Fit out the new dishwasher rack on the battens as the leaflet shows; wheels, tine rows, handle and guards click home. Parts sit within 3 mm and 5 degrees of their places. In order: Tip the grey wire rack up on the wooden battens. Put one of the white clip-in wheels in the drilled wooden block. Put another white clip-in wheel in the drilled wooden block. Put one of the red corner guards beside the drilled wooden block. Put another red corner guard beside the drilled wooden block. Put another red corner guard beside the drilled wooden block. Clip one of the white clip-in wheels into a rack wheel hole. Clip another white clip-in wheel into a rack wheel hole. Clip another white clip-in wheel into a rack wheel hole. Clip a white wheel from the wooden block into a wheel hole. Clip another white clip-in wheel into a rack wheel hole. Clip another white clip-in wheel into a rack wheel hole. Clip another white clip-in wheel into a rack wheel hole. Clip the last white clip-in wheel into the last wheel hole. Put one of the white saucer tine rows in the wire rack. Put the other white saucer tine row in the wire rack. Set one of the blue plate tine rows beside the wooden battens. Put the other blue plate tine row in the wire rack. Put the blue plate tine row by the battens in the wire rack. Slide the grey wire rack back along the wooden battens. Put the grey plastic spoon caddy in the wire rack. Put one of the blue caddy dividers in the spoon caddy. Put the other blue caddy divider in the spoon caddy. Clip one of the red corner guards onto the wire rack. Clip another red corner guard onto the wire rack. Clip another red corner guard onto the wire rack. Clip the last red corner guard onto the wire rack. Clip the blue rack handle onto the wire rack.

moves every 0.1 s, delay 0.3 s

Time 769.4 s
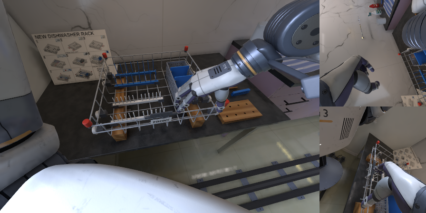C551 R529564299503600502400503506096t515488623i520604625m504606625r487607621l472603603e622534270 L534488329446551566425506434020t515478624i515429626m507456574r490460566l479461560e458476290

hold
hold
hold
hold
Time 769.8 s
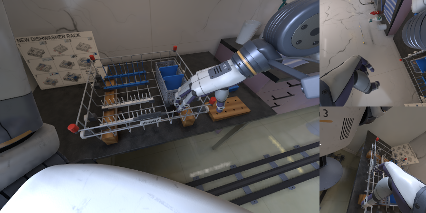C551 R529564299503600502400503506096t515488623i520604625m504606625r487607621l472603603e624534269 L534488329446551566425506434020t515478624i515429626m507456574r490460566l479461560e461476291

hold
hold
hold
R501500501t500502500i501499500m500498500r500498500l500499501
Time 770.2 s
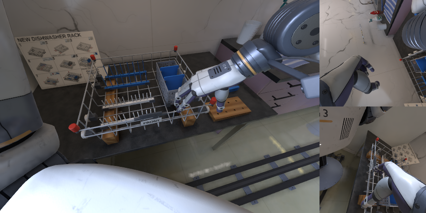C551 R529564299503600502400503506096t515488623i520604625m504606625r487607621l472603603e624534269 L534488329446551567425506434020t515478624i515429626m507456574r490460566l479461560e461476291

R506501505500502500500t500516501i501488500m500487500r500487500l500490505
R512502511500504500500t500516501i500489500
R521503521500507500500t500514500i500491499m500488500r500488500l500491504
R529504529500510500500t500513500i500490499m500488500r500488500l500489502
